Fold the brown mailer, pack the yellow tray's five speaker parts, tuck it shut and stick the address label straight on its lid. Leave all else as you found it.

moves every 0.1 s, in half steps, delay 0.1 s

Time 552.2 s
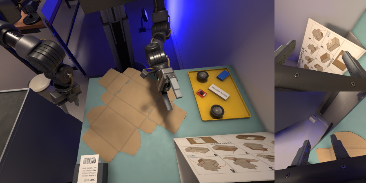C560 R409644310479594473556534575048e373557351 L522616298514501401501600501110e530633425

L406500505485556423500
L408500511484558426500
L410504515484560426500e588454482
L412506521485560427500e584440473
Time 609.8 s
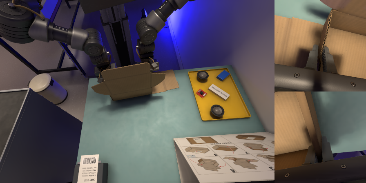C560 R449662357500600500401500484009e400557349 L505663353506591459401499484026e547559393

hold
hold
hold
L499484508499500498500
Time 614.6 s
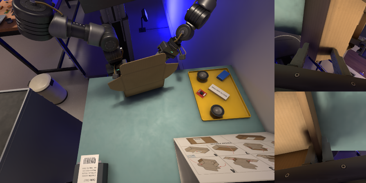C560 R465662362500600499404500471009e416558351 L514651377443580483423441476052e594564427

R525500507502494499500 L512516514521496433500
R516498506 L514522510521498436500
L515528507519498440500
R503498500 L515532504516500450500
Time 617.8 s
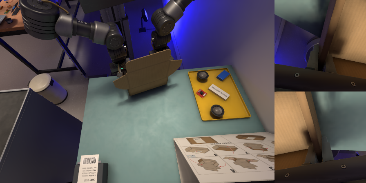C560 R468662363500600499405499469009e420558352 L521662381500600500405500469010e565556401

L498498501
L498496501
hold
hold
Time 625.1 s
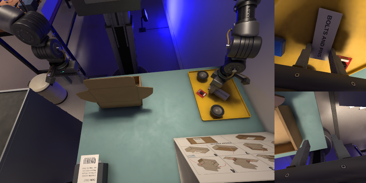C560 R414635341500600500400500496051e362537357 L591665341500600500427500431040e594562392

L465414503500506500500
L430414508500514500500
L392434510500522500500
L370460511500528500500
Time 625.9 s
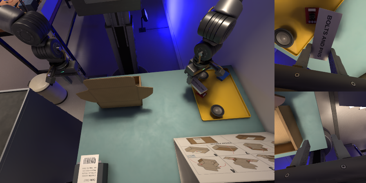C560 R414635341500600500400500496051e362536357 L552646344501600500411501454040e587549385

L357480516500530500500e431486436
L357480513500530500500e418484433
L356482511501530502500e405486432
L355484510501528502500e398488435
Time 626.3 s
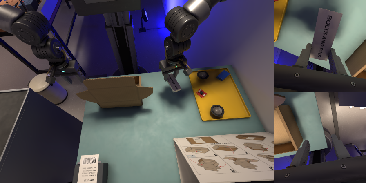C560 R414635341500600500400500496051e362536357 L524642347501600500404501473040e572546372

L354488505501524502500e387494438
L355494502500518500500e381502442
L355498500498516501500e377502450
L354502495498514501500e365504458
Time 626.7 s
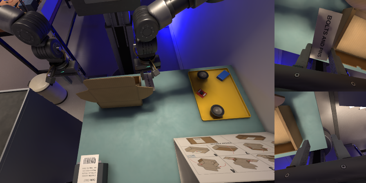C560 R414634341500600500400500496051e362536357 L496641347501600500401501487040e548546360

L354504495498514501500
L359510495500512500500
L388542498500510500500
L427578498
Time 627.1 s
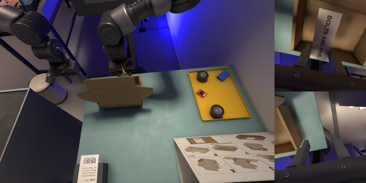C560 R413635341500600500400500496051e362536357 L469644346501600501400501495040e523549355

L467600499498502501500
L492602499
L504584499
L504560499498500501500
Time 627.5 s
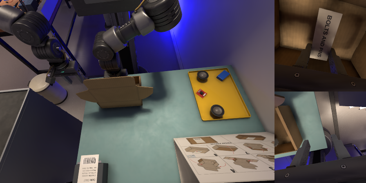C560 R414635341500600500400500496051e362536357 L465663346501600501400501496040e516563355

L502530499
L501512502
hold
hold
L500500500
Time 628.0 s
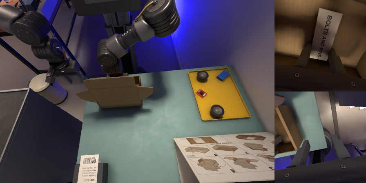C560 R413635341500600500400500496051e362536357 L465667346500600500400500496040e516566355

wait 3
L500500500500500500510
L500500500500500500509
hold
hold
L500498500
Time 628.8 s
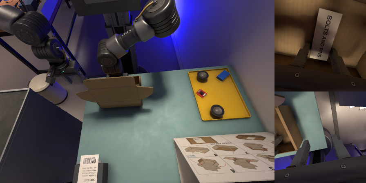C560 R413635341500600500400500496051e362536357 L465667346500600500400500496049e516566355

L502478499
L503450500
L503414500
L507390503
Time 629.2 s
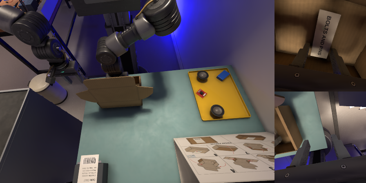C560 R413635341500600500400500496051e362536357 L465661346500600500400500496049e518560354

L536394502500496500500
L577418502500492500500
L616454504500488500500e612458516
L633480504500486500500
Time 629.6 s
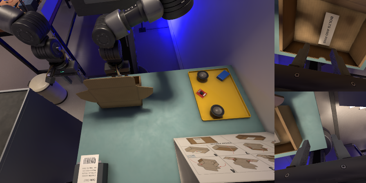C560 R413635341500600500400500496051e362537357 L474642346500600499400500493049e532548356

L639496507503486500500
L636498505503486500500
L634500503502482499500
L635502497499480498500e611494553
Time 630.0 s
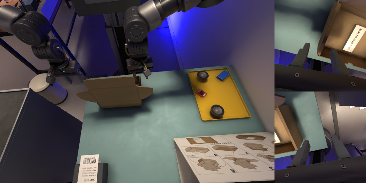C560 R414635341500600500400500496051e362537357 L501641347500600500401500483049e557547363

L636508487500476500500
L634510478500472500500
L635514473502468499500
L635514473502468499500
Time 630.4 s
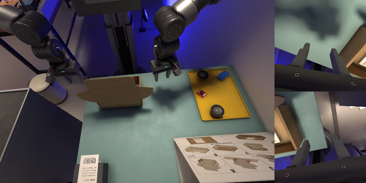C560 R414634341500600500400500496051e362537357 L527642344500600500406500466049e576548375

L632514472500468500500
L632514472499468498500e554506548
L631514474499468498500e539506538
L628512473499470498500e533508533
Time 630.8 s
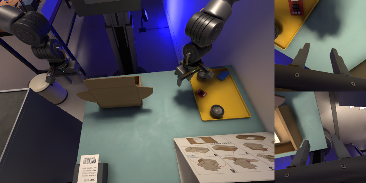C560 R414634341500600500400500496051e362536357 L553645339500600501415500447049e587550384

L609510477499474498500e521508522
L581508482499480498500
R498500501 L546504489499488498500
hold
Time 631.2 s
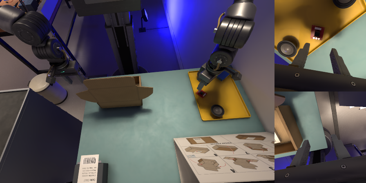C560 R414635341500600500400500496051e362537357 L573647335500600500425500434049e590552387

hold
hold
hold
hold
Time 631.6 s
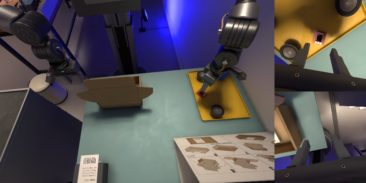C560 R413635341500600500400500496051e362537357 L574647334500600500426500433049e590552387

L501522502500500500484
L502546503500498500500
L502572503
L503580500
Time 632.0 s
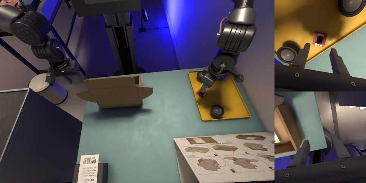C560 R413634342500600500400500496051e362537357 L575655335500600500426500432033e589556386

L501572502
L500552500
L500526500
hold
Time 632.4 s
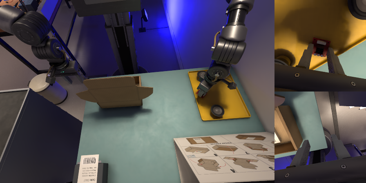C560 R414635341500600500400500496051e362537357 L575666335500600500426500432033e588563384

hold
hold
L500500500
L500500500500500500468
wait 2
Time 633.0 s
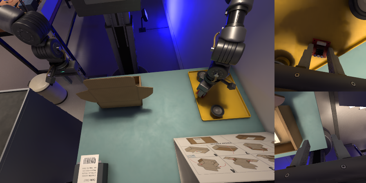C560 R413635341500600500400500496051e362537357 L575666335500600500426500432032e588563385

hold
hold
hold
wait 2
L498470501
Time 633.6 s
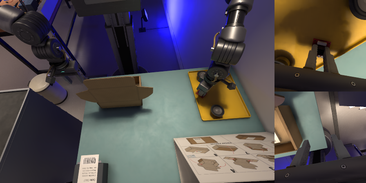C560 R413635341500600500400500496051e362537357 L575666335500600500426500432015e588563385

L494440502
L467414506500508500500
L434412515501516502500e498446501
L397432521501526502500e486454488
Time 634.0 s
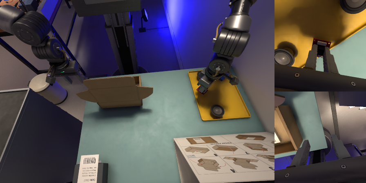C560 R414634341500600500400500496051e362537357 L571655336500600499424500435015e590558386

L374458526503532500500e473468472
L358474527502536499500e458482458
L359476526500536500500e446480452
L358476527501536502500
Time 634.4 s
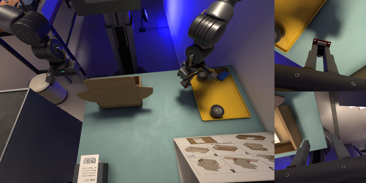C560 R413635341500600500400500496051e362537357 L543645341501600499411500455015e582550380

L359476529501536502500
L359478529501536502500
L358480525500534500500
L358486515500526500500
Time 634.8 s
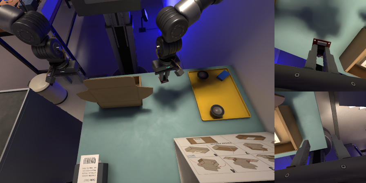C560 R413634342500600500400500496051e362536357 L516641346500600500403500477015e567547368

L355492507501518502500e379492443
L355500500501514502500
L356500497500512500500
L356502497500510500500
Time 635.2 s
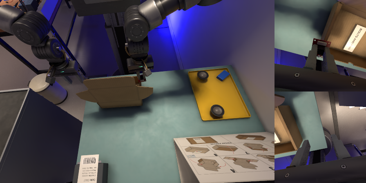C560 R413635341500600500400500496051e362536357 L488640347500600500401500488015e542546358

L356502497500508500500
L357502496498508501500
L362510495498510501500e367510496
L391542499e386530502
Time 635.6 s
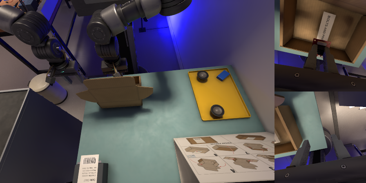C560 R413635341500600500400500496051e362536357 L460641346500600500400500494015e515548355

L428578499500506500500
L466602500
L490602497
L503584498
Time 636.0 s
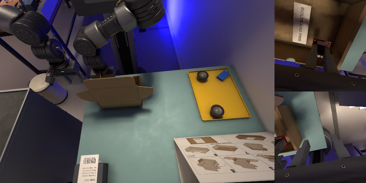C560 R413635341500600500400500496051e362536357 L450658346501600501400501497015e503561356

L504560499
L503532500
hold
hold
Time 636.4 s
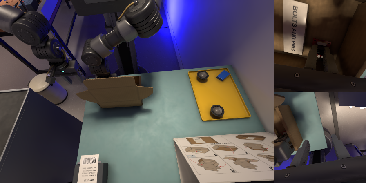C560 R413635341500600500400500496051e362536357 L450666346500600500400500497015e502567356

hold
L500500500500500500533
hold
hold
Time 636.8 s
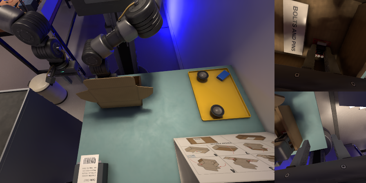C560 R413635341500600500400500496051e362536357 L450666346500600500400500497035e502567356

hold
hold
hold
L500494500
L500470500
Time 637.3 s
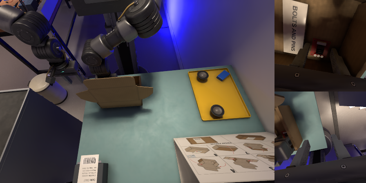C560 R413635341500600500400500496051e362536357 L450666346500600500400500497048e502567356

L502438499
L506400501
L516380501
L556398502500506500500e568420496
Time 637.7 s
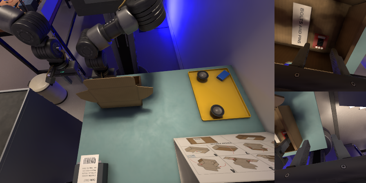C560 R413635341500600500400500496051e362536357 L451649346500600500400500497048e506555355

L601436504500512500500e604442498
L636470505500514500500e632464502
L647490504501516502500e640478511
L648498505503516500500
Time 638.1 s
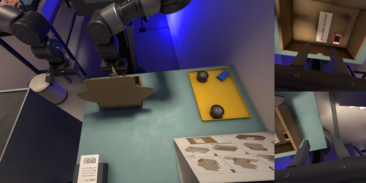C560 R413635341500600500400500496051e362537357 L474640346499600499400499505048e529546356

L647500506502516499500
L642498507502516499500
L642498507500516500500
L646502509500520500500e624492557
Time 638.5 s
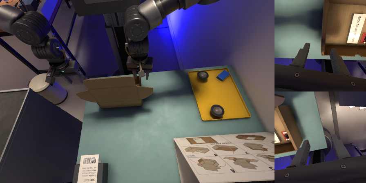C560 R413635341500600500400500496051e362536357 L502640347499600500401499517048e555545363

L647506514502522499500
L645508518500526497500
L642510520499528498500
L640512521500530500500
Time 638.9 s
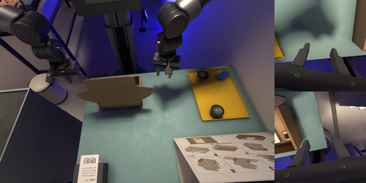C560 R414635341500600500400500496051e362537357 L530642350500600500406500533048e578545377

L643512522500528500500e591508587
L645510522500528500500e581502590
L644510520499530498500
L642512520499530498500
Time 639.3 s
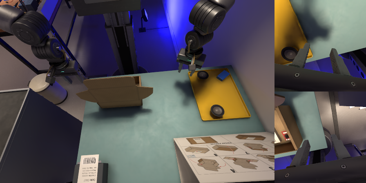C560 R414635341500600500400500496051e362537357 L558644354499600500414499551048e595546394

L643512522500530497500e560530588
L643510522502530499500
L645510522500530500500
L644512520500530500500
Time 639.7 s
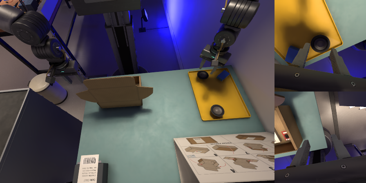C560 R414635341500600500400500496051e362536357 L586646358499600500426499567048e605551410

L636510519499528498500
L611508515499524498500
L581506511499518498500
L543504506
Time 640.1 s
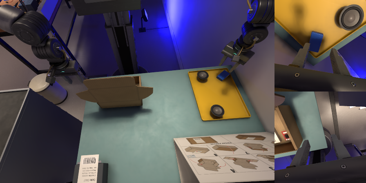C560 R414634342500600500400500496051e362536357 L609648362499600500437499578048e608553417

L516500501
hold
hold
hold
